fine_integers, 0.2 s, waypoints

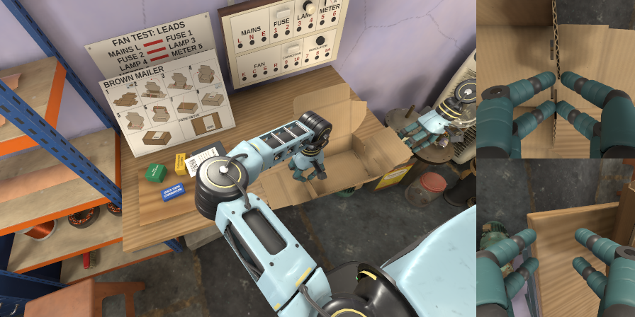R 391 -332 820, 6 46 -88, 11 88 47, 40, tips 18 -28 131, 19 28 131, -19 28 131, -19 -28 131. L 442 28 840, 0 0 -100, 13 99 0, 4, tips 18 13 128, 19 -8 127, -19 -7 127, -19 7 127. Base. Camera 110 311 1559, 56 -13 -82, -40 -91 -12
39073,-33248,81952,1970,30087,7492,3952,1844,-2774,13112,1857,2798,13111,-1857,2773,13128,-1857,-2805,13123,44195,2773,84042,2108,31329,-42,405,1826,1252,12825,1857,-772,12678,-1857,-730,12680,-1857,748,12667,0,0,0

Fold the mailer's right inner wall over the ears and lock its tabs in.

39031,-33248,81947,1971,30084,7493,3940,1844,-2778,13109,1857,2809,13105,-1857,2783,13122,-1857,-2765,13115,44175,2757,82189,2109,31340,-25,1211,1826,1752,13125,1857,-1672,13178,-1857,-1831,13180,-1857,1748,13167,11,7,-1
